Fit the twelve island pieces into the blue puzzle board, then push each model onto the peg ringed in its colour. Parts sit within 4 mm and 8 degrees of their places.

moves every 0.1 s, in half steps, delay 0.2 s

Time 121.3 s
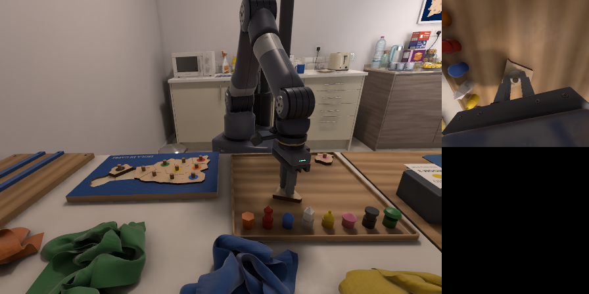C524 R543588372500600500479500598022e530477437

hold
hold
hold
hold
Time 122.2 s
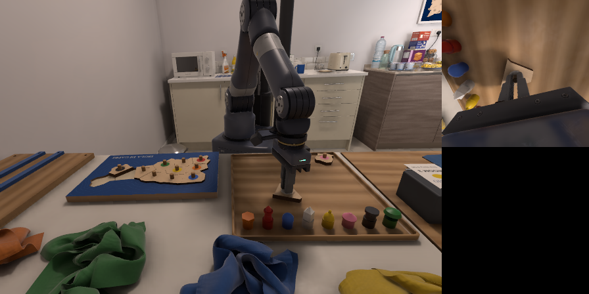C524 R543587372500600500479500598010e529476437

R424448520500462500500
R404474524500450500500
R395490526500444500500
R393496526500440500500
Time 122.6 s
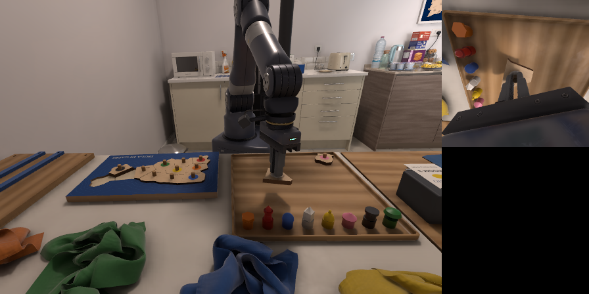C524 R533575374500600500463500593010e524471445

R391500528502440501500
R393498526502440501500
R393498526500438500500
R393500526499440502500
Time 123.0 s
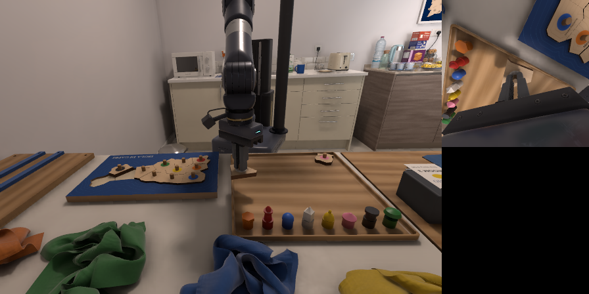C524 R510574379500600500427500569010e515469449

R393500526499440502500
R391498528500438500500
R391498528500438500500
R394500527499440502500
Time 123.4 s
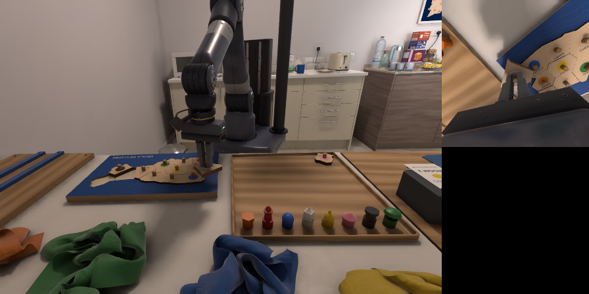C524 R486574384500600500404500530010e506468451

R395498526499440502500
R395498526500440503500
R393500526500440503500
R394500525500440500500
